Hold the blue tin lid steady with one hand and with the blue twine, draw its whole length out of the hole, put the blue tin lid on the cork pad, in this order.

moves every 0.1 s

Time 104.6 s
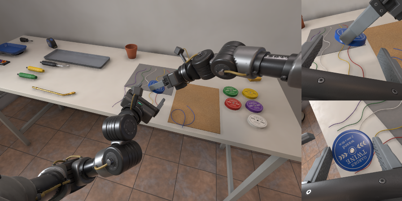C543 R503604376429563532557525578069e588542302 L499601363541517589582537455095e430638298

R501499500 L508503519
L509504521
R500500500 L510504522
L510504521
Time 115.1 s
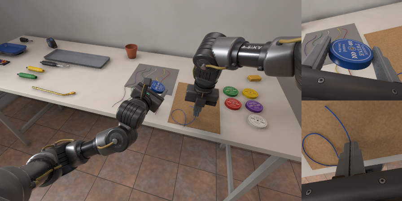C543 R545625355500600500596500471000e573536303 L506604377541517589582537455069e421629308

R499475500
R500484500
hold
R500500500
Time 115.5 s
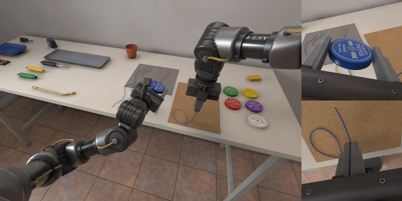C543 R545619355500600500596500471000e573531302 L506604377541517589582537455069e422629308

hold
hold
hold
hold
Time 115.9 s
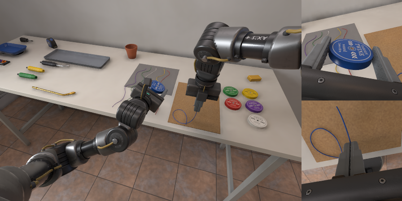C543 R544619355500600500596500471000e572531302 L506604377541517589582537455069e422629308

hold
hold
R502499500500499500500 L501500499
R508494497502495501500 L509500495501501502500
R516489494504490502500 L519500491502503503500
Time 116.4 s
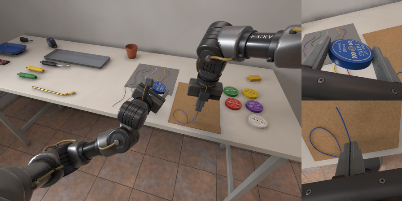C543 R547618355500600502597501476000e575530301 L508604375542517589580538455069e424630308

R524484491505485502500 L528499487504504505500
R527481489506482502500 L532499485504504506500e529505498
R527480489506481503500 L533500484504504506500e530503499
R527480489506481503500 L533499485504505506500
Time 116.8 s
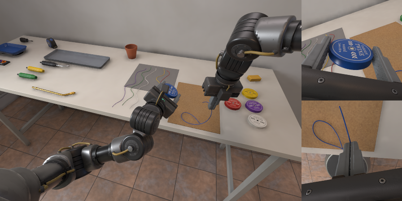C543 R557610351495599510600505501000e591523295 L521604370546516587574547452069e434632307

R528480489506482503500 L533499485505505506500
R528480488506482502500 L533499484505505506500
R527480488506482502500 L533500483504505506500e526501497
R526481488507481502500 L533500484504505506500e525499498
